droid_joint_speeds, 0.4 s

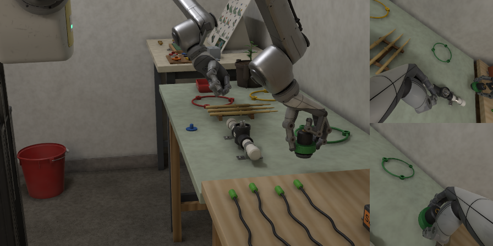R joints 93 51 -126 88 -133 25 -87, 680 -271 75, 0 0 -100, 100 5 0, 47, tips 13 19 134, 27 82 135, 7 82 135, -11 47 60. L joints 82 55 -103 107 -124 20 -35, 556 38 145, -9 -87 -48, -75 -26 61, 0, tips 17 -42 131, 20 -55 131, 7 -47 78, -11 -44 70. Torso joints 770. Camera 149 -1342 500, 20 93 -30, 98 -21 -2

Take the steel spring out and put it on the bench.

[-0.03, 0.00, 0.01, -0.03, 0.03, 0.01, -0.03, 0.68, 0.000, 0.000, 0.000, 0.000, 0.000, 0.000, 0.000, 0.000, 0.000, 0.000, 0.000, 0.000, 0.14, -0.68, 0.23, 0.21, -0.50, 1.76, 1.03, 0.91, 0.000, 0.000, 0.000, 0.000, 0.000, 0.000, 0.000, 0.000, 0.000, 0.000, 0.000, 0.000, 0.001]
